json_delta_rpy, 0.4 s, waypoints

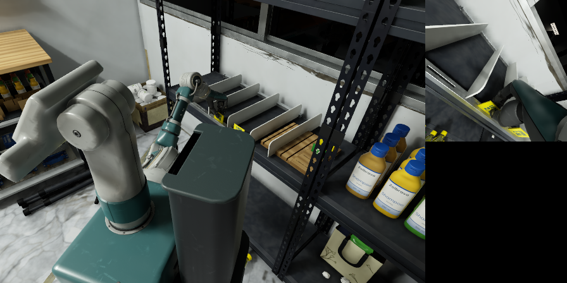R 114 -731 707, -24 6 -97, -55 -83 8, 0, tips 15 39 124, 23 52 126, 6 53 125, -10 43 56, -22 42 51. Base. Camera -159 205 1360, 23 -73 -64, -95 -32 1

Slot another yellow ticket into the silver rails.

{"arm": {"position": {"x": 1.3, "y": 0.0, "z": -3.2}, "rotation": {"roll": 1.1, "pitch": 1.1, "yaw": 0.0}, "thumb": {"thumb_x": -0.1, "thumb_y": 1.0, "thumb_z": 0.0}, "index": {"index_x": 0.0, "index_y": -1.0, "index_z": 0.0}, "middle": {"middle_x": 0.0, "middle_y": -1.0, "middle_z": 0.0}, "ring": {"ring_x": -0.1, "ring_y": 0.2, "ring_z": -0.1}, "little": {"little_x": 0.4, "little_y": 0.0, "little_z": -0.1}}}
